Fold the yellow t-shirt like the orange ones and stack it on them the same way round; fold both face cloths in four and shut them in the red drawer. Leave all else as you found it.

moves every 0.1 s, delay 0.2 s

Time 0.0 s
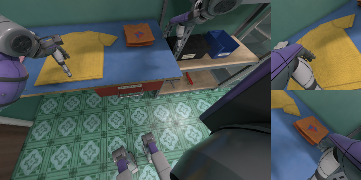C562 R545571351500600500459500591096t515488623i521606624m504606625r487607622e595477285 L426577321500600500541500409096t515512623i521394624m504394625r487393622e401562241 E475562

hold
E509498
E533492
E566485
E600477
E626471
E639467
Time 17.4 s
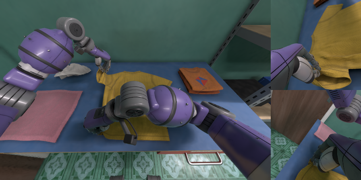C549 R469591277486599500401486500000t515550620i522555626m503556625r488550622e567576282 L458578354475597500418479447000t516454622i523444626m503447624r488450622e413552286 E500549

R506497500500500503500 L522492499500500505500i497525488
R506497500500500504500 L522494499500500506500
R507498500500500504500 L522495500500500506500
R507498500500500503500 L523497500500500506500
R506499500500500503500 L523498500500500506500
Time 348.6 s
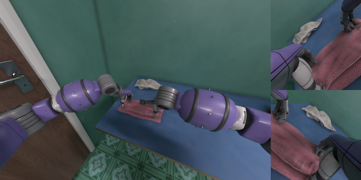C536 R530602336501600502520498598065t515506625i521586626m504586625r487585622e589552271 L488602352500600502447502415062t515491625i521414625m504414625r487415622e411563292 E514536

R499501497t500497500i500508500m499508500r500506500 L498501498t500511499i500492499m500491499r500494500
R499501497t500497499i500507499m500507499r500505500 L498501498t500507500i499496500m500495500r500497500
R500500498i500506499m500506500 L499501498t500509499i499493500m499492500r500495500
R499500498t500497500i500505499m500505500r500503499 L499500498
R499500498t500497500i500504499m500504500r500503499 L499500498t499506499i500494499m500493499r500495500
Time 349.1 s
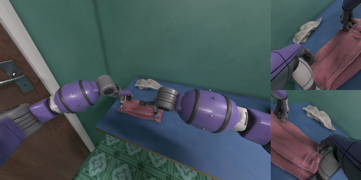C536 R529602335501600502520498598079t515502624i521596625m504597625r487593622e589552270 L487602351500600502447502415082t515502624i521405625m504406625r487409622e410563291 E514536

R499501497i499500500r500503500 L499501498t500499501m500496500
Ri500497501m500501500 L499501498t500496501i500502500
Rt500499500i500496501m500499500 Li500504501m500500501
Rm500497501 Lt500497500i500504501m500501500
R500500500i500497500 Li500503501m501502500
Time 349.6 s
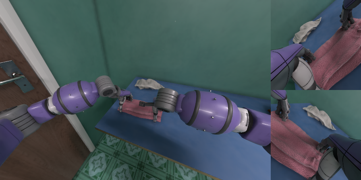C536 R529602334501600502520498598085t515499624i521598625m504600625r487596622e590552270 L487602350500600502447502415088t515504624i521401625m504399625r487404622e409563291 E514536

Rm500497500 Li501502500m501503500
Ri500498501m501497500 Lt500497500i501502500m500501500r500503500
Rm501497500 Lt500492501i500504501m500502501r500504500
Rm500497500 Lt500490501i500506501m500503501r500505500
Lt500494500i500504500m500503500
Lt500499500i500502500
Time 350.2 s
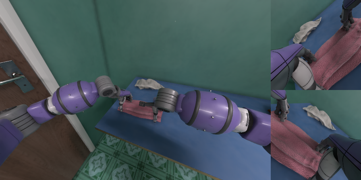C536 R529602334501600502520498598082t515498624i521595626m504596625r487596622e590552270 L487602350500600502447502415075t515495625i521407626m504403626r487408622e409563291 E514536

Li500501500m500502500r500502500
Ri500500499 Li500502500m500502500r500503500
R500498500 L500497500i500501500
R500494500 L500490500t500501500
R500488500i500501500 L500484500
R500482500m500501500 L500480500500501500500t500504500i500498500m500499500r500497500
R501479500t500501500i500500501m500500501r500499500e502487501 L500481501500505500500t500505500m500501500r500495500e497488503
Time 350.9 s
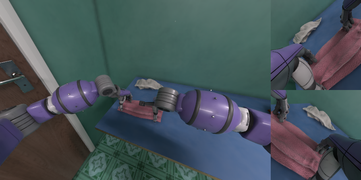C536 R529600334501600501520498598081t515498624i521594625m504594625r487596622e590551270 L487600349500600501447501415072t515494625i521410626m504406625r488412622e409562291 E514536

R502479499i500499500m500500501e504486500 L499485501500510500500t500504499r500495500
R507481497t500503500i500498500m500499500r500497500 L498489501500514500500t500501500m500501500r500499500
R513483493499499500500t500508501i500495500m500498499 L498492501500515500500t500494500i500503500m500501500
R519485490t500503500i500497500m500497499r500497500 L498493502499515500500t499500500i500499500r500502500
R524486488500499500500t500505500i500497500m500499500 L497493503499515500500t500496500i500501500m500502500r500502500
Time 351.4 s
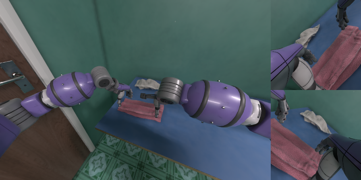C536 R531590333501600502520498598078t515501624i521594625m504594626r487594622e593546269 L486592350501600502435502424076t515499625i521408626m504407625r487407622e407557292 E514536

R526488486499498500500t500500499m500498500 L497494503500515500500t500500499m500502500
R527489486t500503500i500497500m500498500r500498500 L496495503500515500500t500498500i500503500m500504500r500502500
R526491486499499501500t500508500i500494500m500496500r500497500e522492478 L496496502500515500500t500498500i500503500m500505500r500504500
R523493487t500501500i500499500m500499500 L497497502500515500500i500503500
R523493488500499500500t500505500i500498500m500498500r500497500 L497498502499515501500t500497500i500503500m500504500r500504500
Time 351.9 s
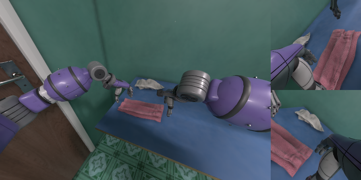C536 R545583325500600500517500599065t515508624i521587625m504590625r487590622e604542259 L484588351501600501415501448068t515494625i521411626m504411625r488411622e408556293 E514536

R522494489t500497500i500501500m500498500 L497499502499515501500t500497500i500504500
R523495488500499500500t501500500i500499500m500499500r500497500 L498499502500515500500t500497500m500503500r500503500
R523496488499499500500t500498500m500498500 L498500502500514499500t500499500i500499500m500501500
R523495488499499500500t500501500m500499500r500498500 L498500501500515499500t500494500i500502500m500502500r500502500
R523495488500499500500t500505500i500497500m500498500 L498501501500515499500t500499500i500502500m500502500
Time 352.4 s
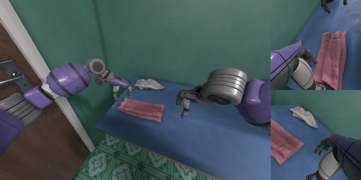C536 R556580319500600500515500599063t515509624i521586625m504588625r487587622e613541247 L483588352501600500404501471060t515491625i521415626m504416625r488416622e411556295 E514536

R523496487t500502500i500498500m500498500r500498500 L498501501500515499500t500497500i500504500m500503500r500503500
R524496487500499500500t500503500i500498500e512494473 L499501501500515498500t500499500i500500499m500501500r500502500
R524496488t500507500i500495500m500497500r500497500e511493473 L499501501500515498500t500494500i500502500m500502500r500503500
R525496488t500499500i501500500m499500500 L499502501500514499500t500498500i500503500m500503500
R525498487499499500500t500504500i500497500m500498500r500497500 L499502501500514499500t500496500m500502500r500503500
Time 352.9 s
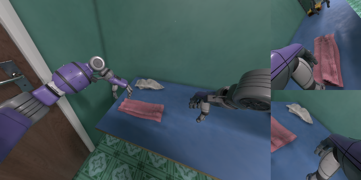C536 R570578312500600501513499599055t515514624i521583625m504585625r487584622e620538233 L482588353504600499400504501053t515486625i521417625m504418625r488419622e416556298 E514536

R524498487t500498500i500499500m500497500 L499502501500515499500t500499500m500502500
R524498488500499500500i500499500m500499500r500498500 L499503501500514499500r500502500
R521499489t500504500i500497500m500499500 L499504501500513499500t500494499i500504500m500503500
R517500491t499500500i500499500m500498500 L499503501500510499500t500500499i500501500m499500500r500501500
R513500493t500503500i500498500m500498500 L500502500500507499500t500494499i500504499m500502499
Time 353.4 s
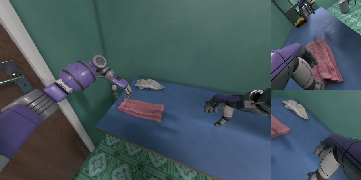C536 R581576306500600500512500599052t515514625i521581625m504583625r487581622e623537219 L482589353506600498403506524047t515483625i521421625m504421625r488422622e422556301 E514536

R508499496t500498500i500501500m500497500 L500502500500504500500t500502500i500501500m500501500
hold
R501500500m500499500
L499500500500500500500
hold
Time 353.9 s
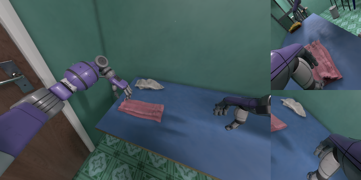C536 R586576303500600500512500599050t515515625i521580625m504579625r487580622e624537215 L482590353506600498406507533043t515482624i521423625m504423625r488423622e424556302 E514536

L500501501
Ri500499500 L501503502
L501506503
L501508504499501499500
L502511504
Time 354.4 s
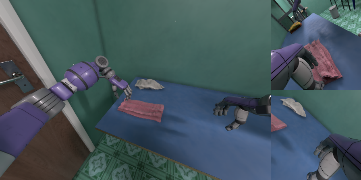C536 R586576303500600500512500599049t515514625i521579625m504579625r487580622e623537215 L482592354507600498406507533044t515482624i521423625m504423625r488423622e425556302 E514536

L502513504500501499500
L501514503
L500514501e501502500
L501513500500501500500
L500512500
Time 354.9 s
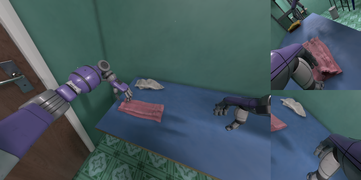C536 R586576303500600500512500599049t515514625i521579625m504579625r487580622e624537215 L483598355508600497407509535044t515482624i521423625m504423625r488423622e428558303 E514536

L500511500
L500508500
L500505500
hold
hold
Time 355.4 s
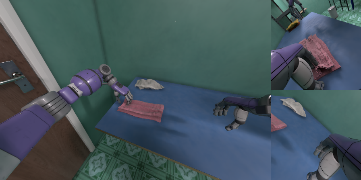C536 R586576303500600500512500599049t515514625i521579625m504579625r487580622e624537215 L483603356508600497407509535043t515482624i521424625m504424625r488423622e429559303 E514536

L500503500t500499500i500502500m500502500r500502500
Lt500496500i500503500m500501500r500506500
L500503500t500499500i500502500m500502500r500502500
Lt500498500i500502500m500501500r500505500
Lt500492499i500506499m500503500
Lt500500501i500501500m500500501r500501500
L499503500t500495500i500505500m500502500r500502500
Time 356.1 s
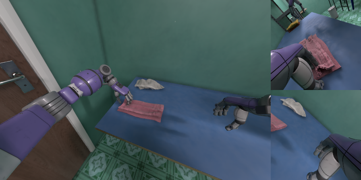C536 R586576303500600500512500599049t515514625i521579625m504579625r487580622e623537215 L483603356509600497407509535039t515480624i521425625m504425625r488428622e429559303 E514536

Lt500501500i500501500r500500499
Lt500498500r500503500
L499503500t500494499i500505499m500503500
Lt500499500i500505500m500504500r500501500
L500503500m500504500
Lt500498500i500501500m500501500r500501500
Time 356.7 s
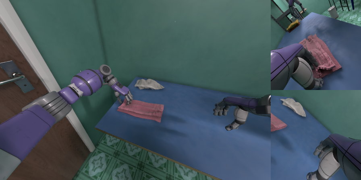C536 R586576303500600500512500599049t515514625i521579625m504579625r487580622e623537215 L483603355509600497407509535030t515473624i521428625m504428625r488432622e429559303 E514536

Lt501490498i500505499m500502500r500502500
Lt501484496i499508498m500503499
Lt501486496i499509498m500504499r500502500
Lt500491497i500508498m500504499r500502500
L499503499t500495499r500502500
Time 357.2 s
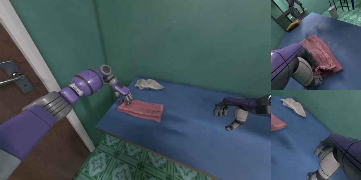C536 R586576303500600500512500599049t515514625i521579625m504579625r487580622e623537215 L484603355509600497407509535012t516461621i521434624m504433624r488434622e429559303 E514536

Li500506499m500502500r500502500
Lt500496499m500502500
L499503500t500495499i500506499m500503500r500502500
hold
Li500507499m500503500r500502500
L499503499t500494498m500503499r500502500
Li499508498
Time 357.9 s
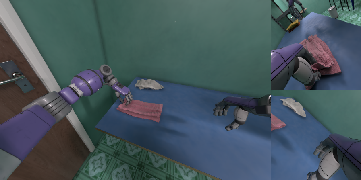C536 R586576303500600500512500599049t515514625i521579625m504579625r487580622e623537215 L484603355509600497407509535007t517458621i521437625m504436624r488438622e429559303 E514536

Lt500493498m500504499r500502500
hold
L499504500
Lt500493497i500508498
Lr500501500
hold
L499503500
L498503500t500493498
L497502501t500497499i500506499m500502500r500499500
L496501501t499507502i500501500m500499501r500495500
L496501501t499514503i500497501m500496501r500493500
L496501501t499512502i500498500m500498500r500495500
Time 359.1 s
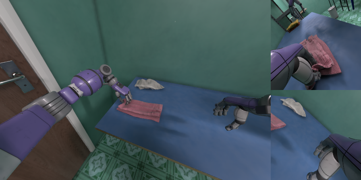C536 R586576303500600500512500599049t515514625i521579625m504579625r487580622e623537215 L483602355508600497407509535011t516462623i521436625m504437625r488438622e429559303 E514536

L496501501t499514501i500494500m501493500r500493500
L496501501t499504501i500498500m501497501r500498500
L496501501t500506500i500493500m501492501r500494500
L496501501500500499500t500501500i500496500m500495501r500498500
L496501501t500507500i500491500m500490500r500493500
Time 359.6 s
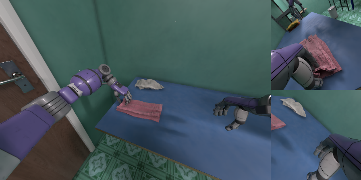C536 R586576303500600500512500599049t515514625i521579625m504579625r487580622e623537215 L482602356508600497407509535033t515476625i521429625m504429626r488429622e429559303 E514536

L497502501499500499500t500502500i500496500m500495500r500498500
L498502501t500507500i500492499m500491499r500494500
L499502501t500503499i500496499m500496499r500498500
L499502501500500499500t500506500i500493500m500493500r500495500
Lt500505500
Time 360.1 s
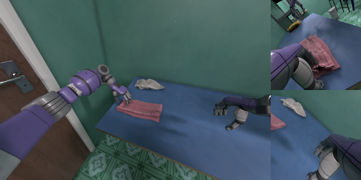C536 R586576303500600500512500599049t515514625i521579625m504579625r487580622e624537215 L480603356510599496407511535047t515482624i521420625m504420625r488423622e429559303 E514536

L499502500t500506500i499497500
Lt500506500i499500500m500499500
Li499501500m500501500
Li500502500m500502500
Lt500501500i500502500m500501500r500502500
L500503500499500499500t500499500i500505500m500504500
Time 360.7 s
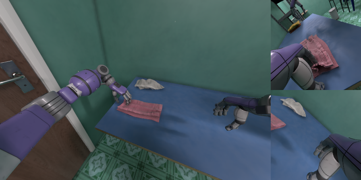C536 R586576303500600500512500599049t515514625i521579625m504579625r487580622e623537215 L480603357511599496407512535053t515485624i521417625m504417625r488420622e429559303 E514536

L500503500499500498500t500497500i500505500m500505500r500504500
L501503499499500498500i500505500
L502503499499500498500t500496500i500505500m500505500r500504500
L503504499499500498500i500505500m500504500
L503504499498500497500t500500501i500504500m500504500r500504500
L503504498498500497500i500504500m500504500
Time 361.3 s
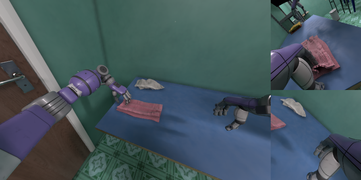C536 R586576303500600500512500599049t515514625i521579625m504579625r487580622e624537215 L481603356513599495407514535046t515485624i521424625m504424625r488425622e429559303 E514536

L502505498499500497500t500496500i500501500m500500501r500503500
L502506499499500497500t501489499i500503500m500501500
L503507499498500496500t501485498i500504499m500501499r500502500
L504506498497500495500t502481497i500507499m500504499r500502500
L503506498497500495500t501488498i500506499m500504499r500503500
